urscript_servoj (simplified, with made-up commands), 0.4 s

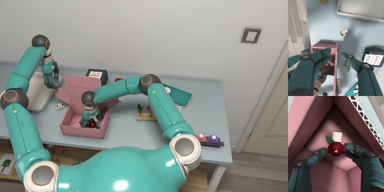R joints 118 22 -100 79 -87 61 146, 519 95 34, 18 8 -98, -44 90 -1, 50, tips 0 -34 146, 12 33 147, -12 33 147. L joints 118 49 -77 46 -82 101 4, 646 239 241, -1 0 -100, 94 -34 -1, 24, tips 0 21 146, 12 -20 147, -12 -20 147. Torso joints 427. Base. Camera -336 1 1068, 68 -15 -71, -22 -97 0
right: servoj([2.0679, 0.3855, -1.7386, 1.3734, -1.5109, 1.0623, 2.5515])
right: rq_move(155)
right: set_thumb([0.000, -0.034, 0.146])
right: set_index([0.012, 0.033, 0.147])
right: set_middle([-0.012, 0.033, 0.147])
left: servoj([2.0521, 0.8501, -1.3393, 0.8064, -1.4289, 1.7707, 0.0763])
left: rq_move(207)
left: set_thumb([0.000, 0.021, 0.146])
left: set_index([0.012, -0.020, 0.147])
left: set_middle([-0.012, -0.020, 0.147])
set_torso([0.427])
set_base([0.000, 0.000, 0.0000])

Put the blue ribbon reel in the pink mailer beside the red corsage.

right: servoj([2.1804, 0.4534, -1.6572, 1.4037, -1.4111, 1.1862, 2.5089])
right: rq_move(122)
right: set_thumb([0.000, -0.042, 0.146])
right: set_index([0.012, 0.041, 0.147])
right: set_middle([-0.012, 0.041, 0.147])
left: servoj([2.0518, 0.8497, -1.3394, 0.8054, -1.4290, 1.7706, 0.0757])
left: rq_move(206)
left: set_thumb([0.000, 0.022, 0.146])
